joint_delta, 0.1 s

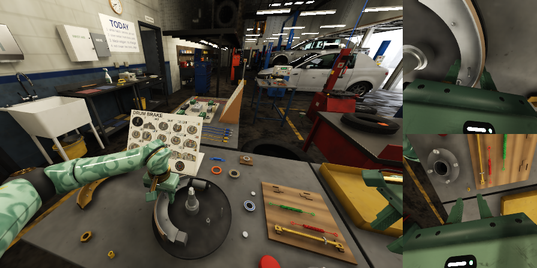R joints 134 70 -120 124 -112 107 -74, 383 -327 1065, 0 -1 -100, 100 0 0, 32. L joints 69 51 -69 117 -147 118 21, 422 229 932, 0 0 -100, 0 100 0, 42. Torso joints 334. Base. Head 14 31. Camera 155 22 1394, 83 21 -51, 25 -97 0

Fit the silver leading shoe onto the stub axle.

L497502500501500498501510
